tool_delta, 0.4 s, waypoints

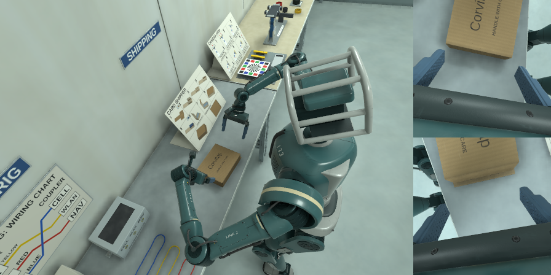R 12 1056 876, -25 88 -39, -85 0 53, 110. L -150 1037 622, 30 83 47, 85 0 -53, 109. Base. Camera 1168, -10 77 63, 99 12 0

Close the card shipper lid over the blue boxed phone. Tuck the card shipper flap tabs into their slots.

done
